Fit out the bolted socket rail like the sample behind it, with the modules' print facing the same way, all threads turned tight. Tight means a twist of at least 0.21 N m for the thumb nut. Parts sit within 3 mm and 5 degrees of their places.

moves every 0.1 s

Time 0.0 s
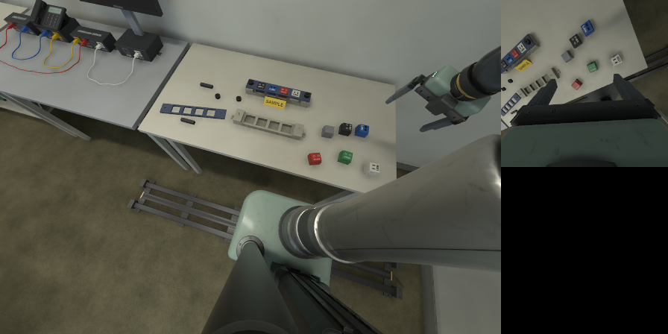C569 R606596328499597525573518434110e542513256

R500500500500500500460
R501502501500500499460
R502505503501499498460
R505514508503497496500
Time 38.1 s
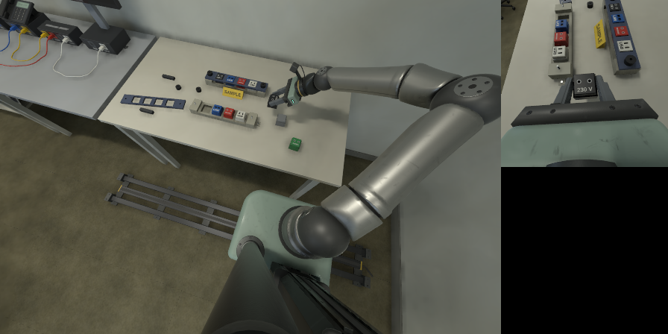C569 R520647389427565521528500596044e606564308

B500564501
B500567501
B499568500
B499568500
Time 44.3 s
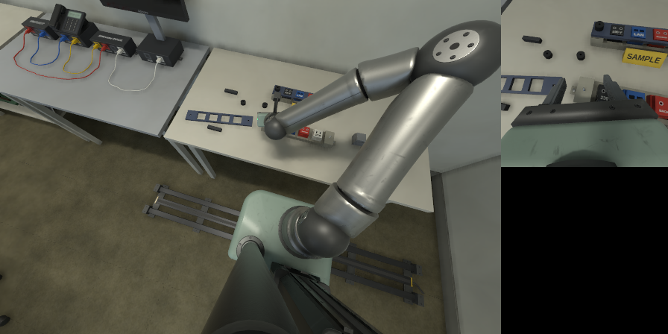C569 R515651372496566575600500505072e578546314

R459500507500472500500
R459500507500472500500
R459501507500472500500
R460500506500471501500
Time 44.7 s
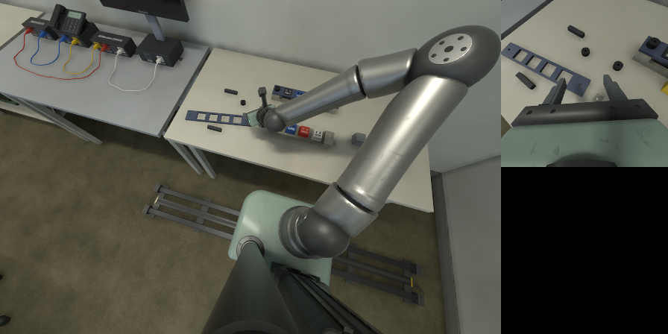C569 R497651375465566567588499547072e579549315

R460500506499471501500
R461500505499472500500
R460501505500472500500
R461500504500472500500
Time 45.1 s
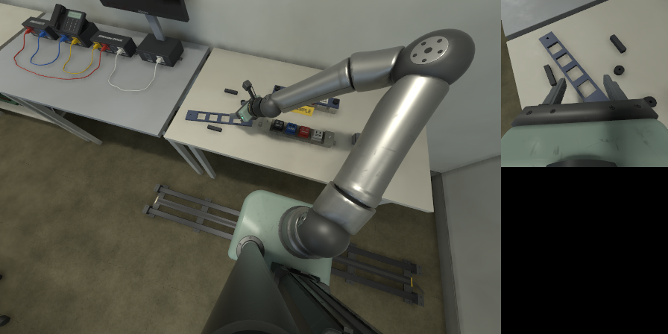C569 R479651378440567545560500580072e576552320

R463500504500472500500
R464500503500474500500
R469501503500476500500
R474500502500480500500
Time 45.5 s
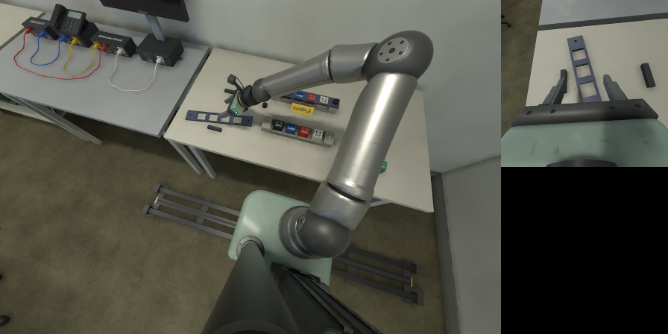C569 R464651379428567519525499597072e568557327

R482500502499486500500
R488500500499491500500
R494500500500495500500
hold
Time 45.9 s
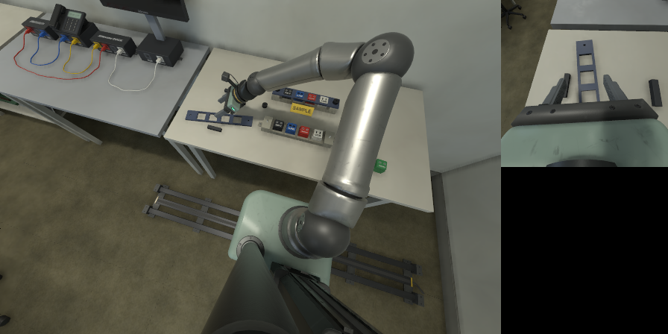C569 R460651380426567509513500599072e563560330

R499499500
hold
hold
hold
R499504503500500501500
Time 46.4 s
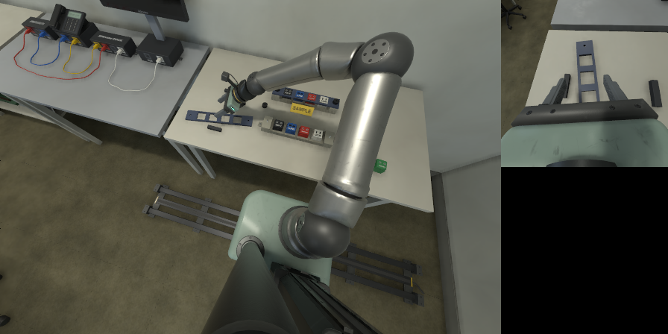C569 R460651380426567510513500599072e563560330

R497508505500500502500
R496515504
R496521502
R496525501
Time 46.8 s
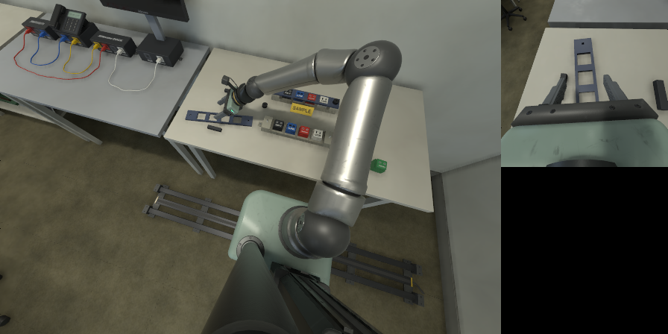C569 R458657381425566509513500599072e563566334

R496525501
R497522501
R497518501
R498511500500499500500
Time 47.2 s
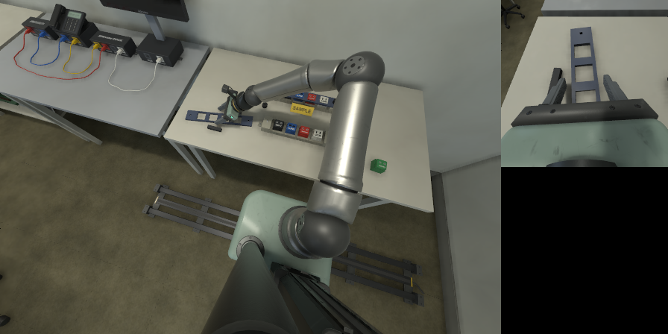C569 R456667381425566509513500599072e561574338

R499505500
R500502500
hold
R500500500500500500460
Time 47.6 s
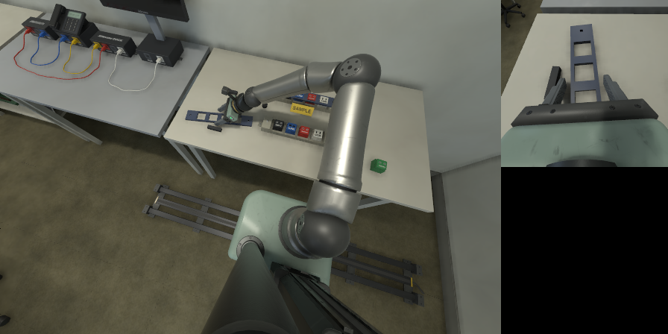C569 R456669381425566509512500599072e561575338

R500500500500500500460
R500500500500500500460
R500500500500500500490
R500499500500500500490
R500495500500500500490
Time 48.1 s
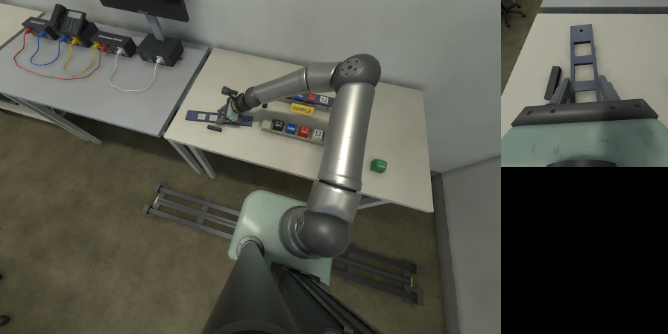C569 R456669381425566509512500599055e561575338

R500490500
R500481500
R500474500
R500474500e503483492
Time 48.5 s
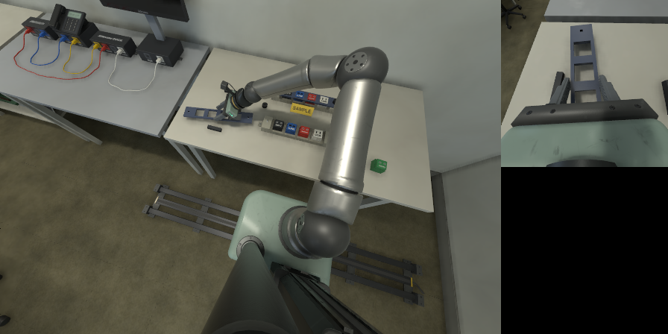C569 R456661381425566509512500599055e561569336

R500478500e503487493
R501486500e501491495
R500493499e500495497
hold
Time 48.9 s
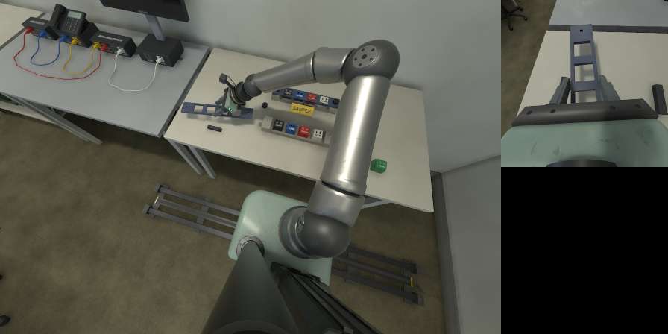C569 R456654381425566509512500599055e561564333

R500499500
hold
hold
R504497499
R510494498500501500500
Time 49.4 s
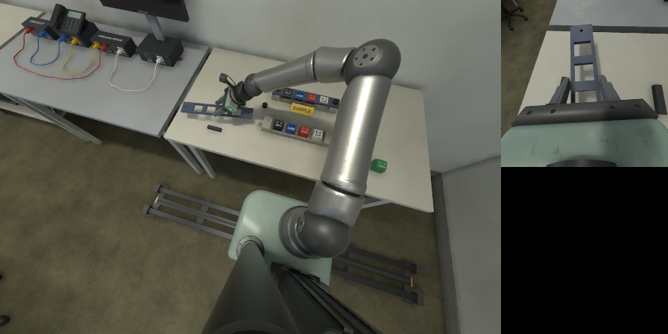C569 R457654381425566509512500599055e562564333

R524494495500502500500
R538497492500502500500
R547498490500502501500
R550499489500502501500
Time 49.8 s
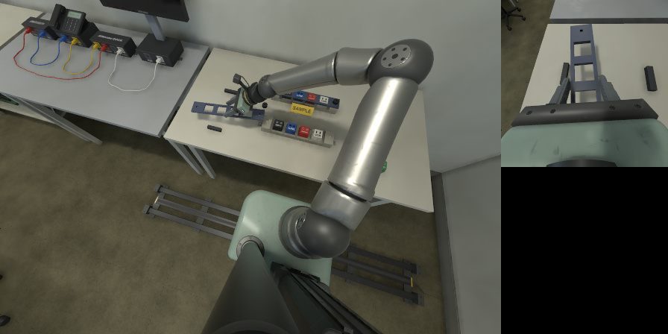C569 R472652378425565511515500599055e575561327

R552500488500503500500
R552499488500503500500
R552499488500503500500
R552500489500502500500e535498470
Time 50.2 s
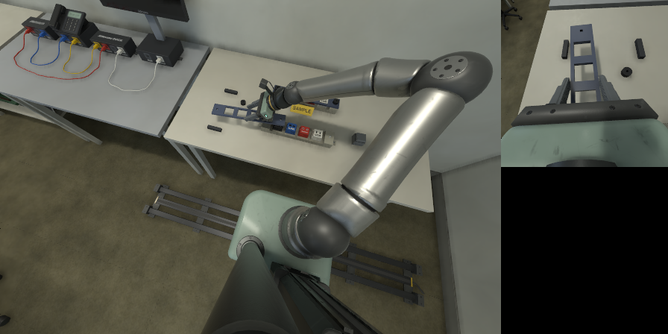C569 R495652373426565515520500598055e592559314

R551500489500502500500e533499469
R552500489499503500500e530498467
R551499488499503500500e527498466
R552499488500502500500
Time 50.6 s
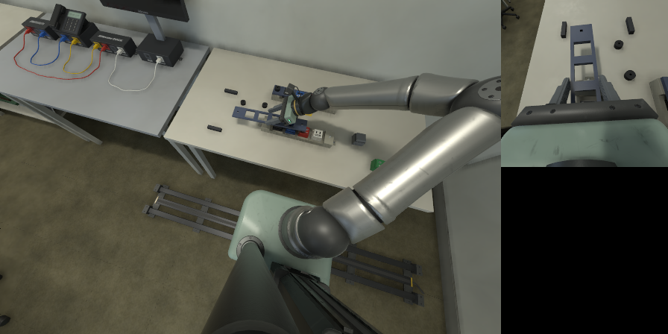C569 R519652367426565518524500597055e606558300

R552499489500502500500
R551500489500503500500
R546501490500503500500
R539503491500502500500
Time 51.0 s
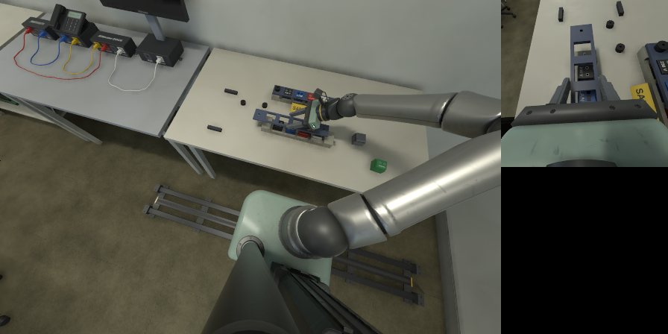C569 R541651363427565521528500596055e614558285

R526507494
R515510497
R506508500e505507499
R501504500500501499500e503504499
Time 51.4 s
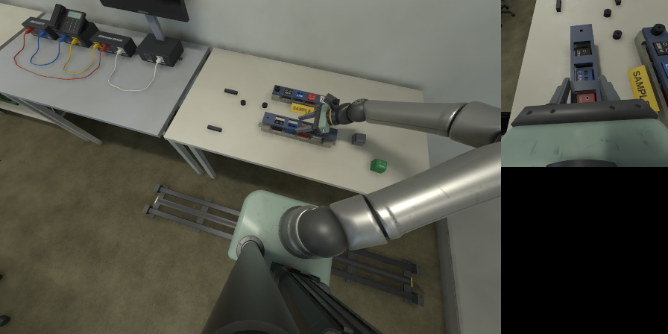C569 R549655361427565522529500596055e617560282

R500502500e501501500
hold
hold
hold
R500501499500500501500
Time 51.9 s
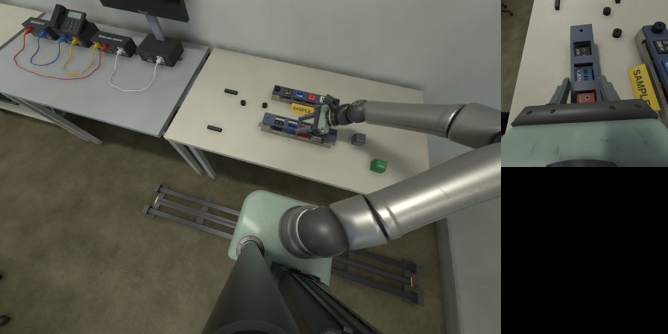C569 R549656361428566522529500596055e617560282

R500503499
R500505500
R500506500
R500505500
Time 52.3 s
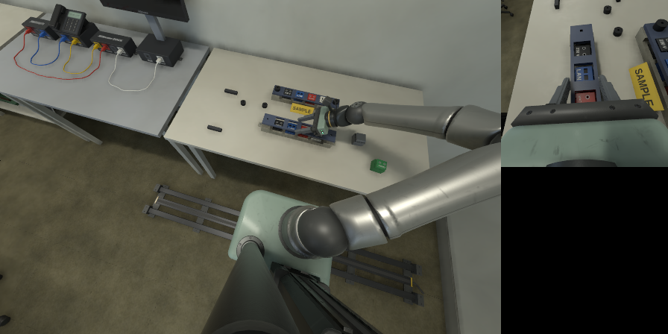C569 R549658361427565522529500596055e618562282

R500503500
R500502500
hold
hold
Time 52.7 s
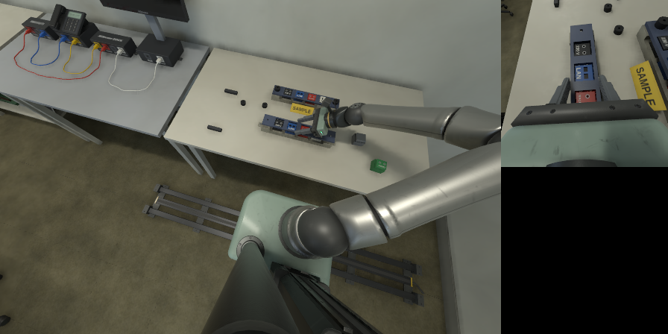C569 R549659361427565522529500596055e619563283

hold
R500502500
R500505500
R500505500
R500504500500500500515
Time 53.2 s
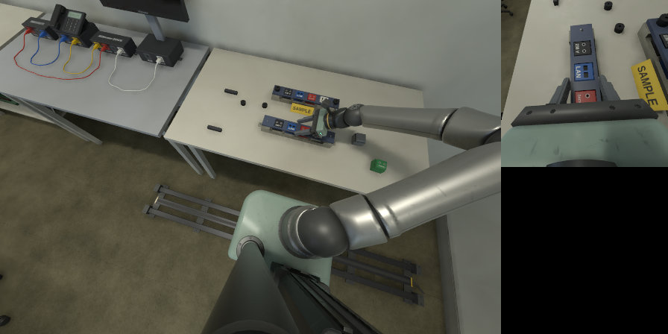C569 R549660361427565522529500596055e619564284

hold
hold
hold
hold
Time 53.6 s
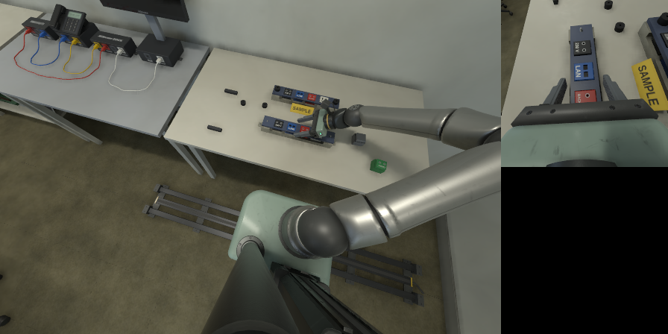C569 R549661361427565522529500596070e619565284

R500495500
R500488500
R498480500500497499500
R495477502499493498500
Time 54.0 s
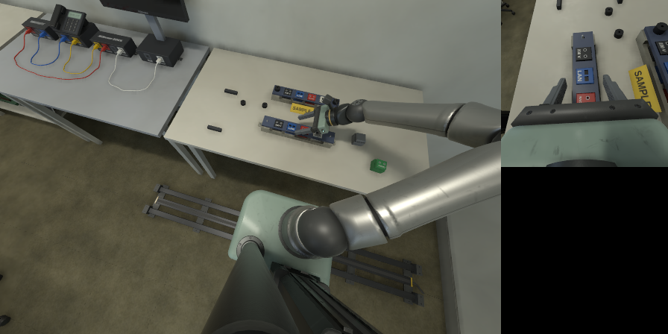C569 R548654361427566520526500597070e617561283

R487482505499482496500
R480490508500471493480
R476498512500463490500e470504552
R474502513501459489500
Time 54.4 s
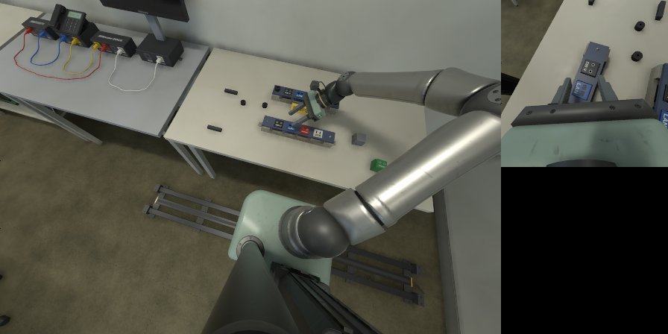C569 R540651365435574486479500598050e606557298

R474504514503457490500
R475503515505456490500
R476503517507457491500e457514544
R475503518508457492500e457514538
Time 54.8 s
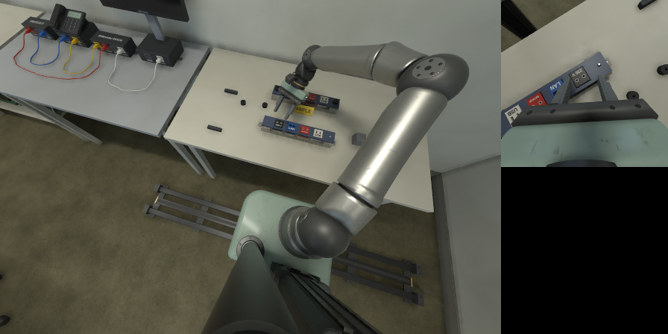C569 R529652372466584459422500563050e588563321

R476503519510457494500e456512532
R475503520511457496500e457509526
R475503521511456497500e459508521
R475502522511456499500e463507516
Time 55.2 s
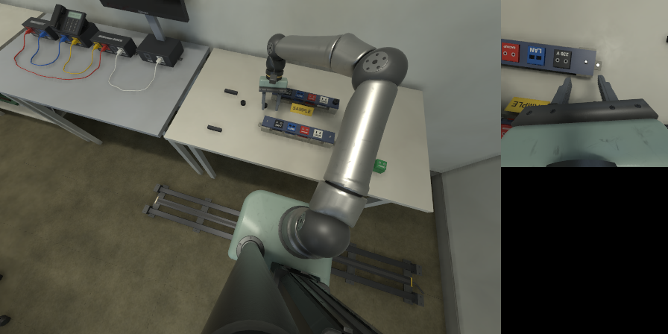C569 R517653381500592462400499500050e569568333

R474502523511457501500e469507512
R473502524511457503500e474506509
R471502524511457505500e479505507
R471502524510457506500e484506505
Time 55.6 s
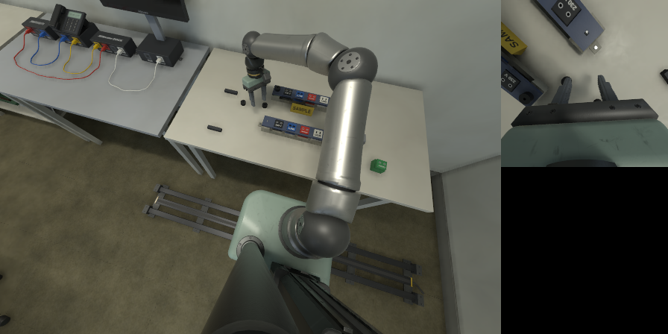C569 R505654392513598482422499438050e556571338

R471502524508457508500e488509505
R470502523507458509500e491511506
R472502520505462509500e494512505
R475501516503467508500e493513506
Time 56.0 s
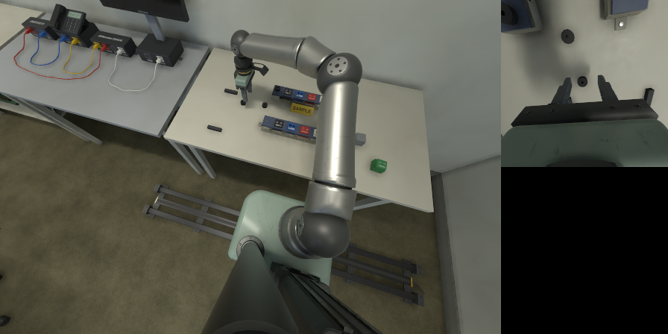C569 R492655402506600497473499404050e552576340

R482501512502475506500e496511504
R487501509502482505500e497509504
R492500505501490503500
R497500502500496501500
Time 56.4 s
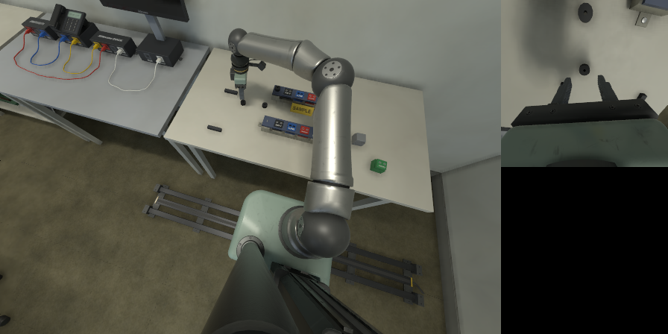C569 R487655405501600500496500400050e550580342

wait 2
R500500500500500500500
hold
R500501500
R501505499500497500500
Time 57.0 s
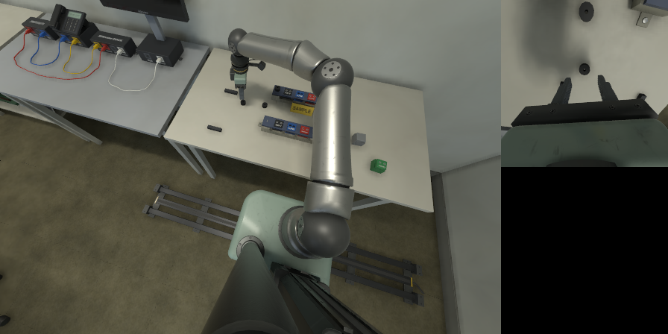C569 R487655405500600500498500400050e549580342

R502510499500495500500
R502519500500495500500
R501526500500496500500
R501527500
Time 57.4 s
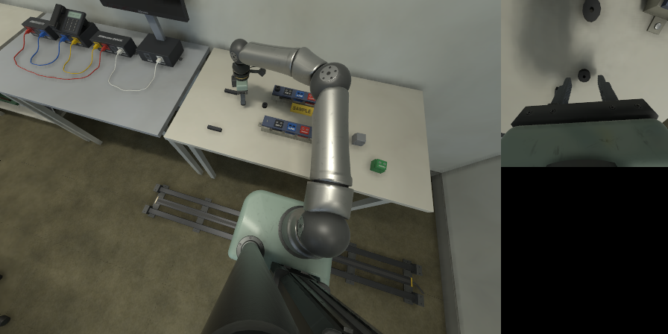C569 R488665405501600500504500400050e550584343

R500523500
R500515500
R500507500e502506501
R500503500
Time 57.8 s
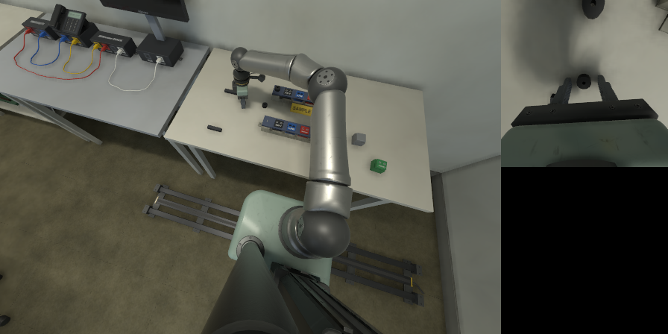C569 R488671405500600500504500400050e550588344

hold
hold
R500499500500500500460
R500499500500500500460
R500500500500500500461
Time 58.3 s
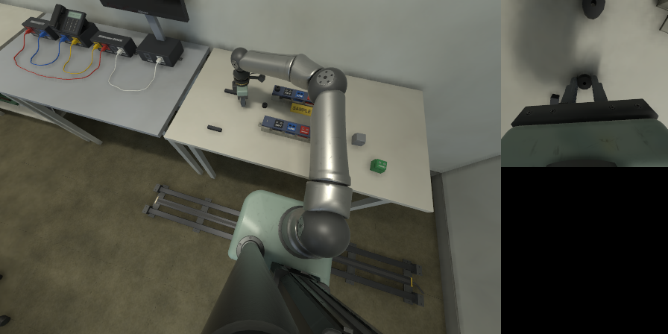C569 R488670405501600500504500400026e550588344

hold
R500499500
R500496500
R500491500
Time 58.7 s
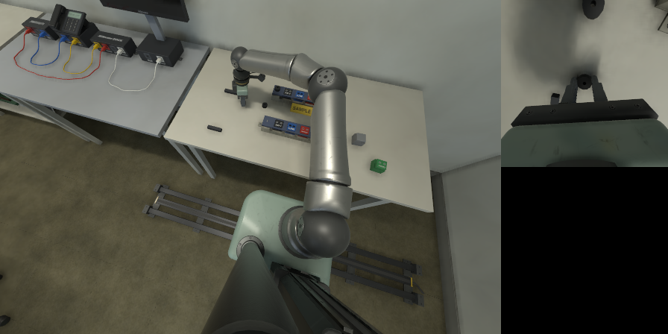C569 R488669405500600500504500400026e550588344

R500482500
R500474500
R500473500
R500478500
